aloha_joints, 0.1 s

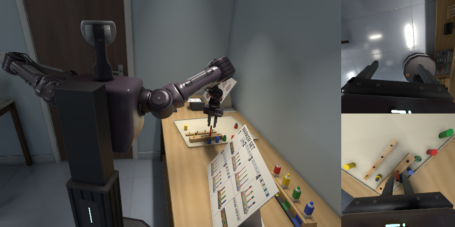R joints -46 129 20 87 -58 27 -45, 495 -456 110, 0 0 -100, -32 -95 0, 25. L joints -34 116 18 114 -64 12 128, 405 381 93, 0 0 -100, 0 -100 0, 110. Torso joints 672. Base. Camera -693 -389 706, 90 15 -41, 17 -98 2
[-0.598, 2.019, 0.314, 1.988, -1.120, 0.205, 2.237, 1.00, -0.804, 2.243, 0.343, 1.514, -1.015, 0.474, -0.779, 0.23, 0.672, 0.000, 0.000, 0.000]

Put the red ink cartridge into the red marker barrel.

[-0.597, 2.018, 0.314, 1.989, -1.121, 0.204, 2.237, 1.00, -0.807, 2.241, 0.343, 1.516, -1.010, 0.469, -0.776, 0.23, 0.672, 0.000, 0.000, 0.000]
